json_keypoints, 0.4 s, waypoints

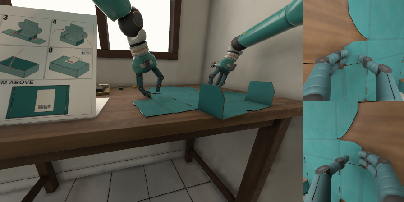R 600 -513 28, 14 42 -90, 16 -91 -39, 22, tips 0 -19 146, 12 18 147, -12 21 148. L 573 -165 29, 22 -37 -90, 0 -93 38, 23, tips 0 19 145, 12 -18 146, -12 -23 148. Base. Head -18 16. Camera 178 -29 103, 91 -30 -28, -31 -95 0
{"right": {"points": [582.5, -562.5, 135.6, 596.3, -493.7, 36.0, 602.9, -531.5, 19.6], "thumb": [0.0, -19.2, 145.5], "index": [11.5, 18.3, 147.0], "middle": [-11.5, 20.9, 147.8]}, "left": {"points": [546.9, -120.8, 137.5, 572.7, -184.9, 37.0, 572.7, -145.2, 20.9], "thumb": [0.0, 19.3, 145.3], "index": [11.5, -17.9, 146.1], "middle": [-11.5, -23.3, 148.4]}, "base": [0.0, 0.0, 0.000], "head": [-0.316, 0.279]}

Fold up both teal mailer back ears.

{"right": {"points": [586.2, -568.9, 149.1, 597.8, -493.3, 55.6, 602.8, -516.9, 41.3], "thumb": [0.0, -19.2, 145.7], "index": [11.5, 18.0, 146.3], "middle": [-11.5, 6.2, 143.0]}, "left": {"points": [546.0, -113.1, 150.4, 571.3, -184.5, 56.2, 572.1, -159.7, 42.0], "thumb": [0.0, 19.4, 145.0], "index": [11.5, -18.5, 146.6], "middle": [-11.5, -4.8, 143.2]}, "base": [0.2, 0.1, 0.001]}
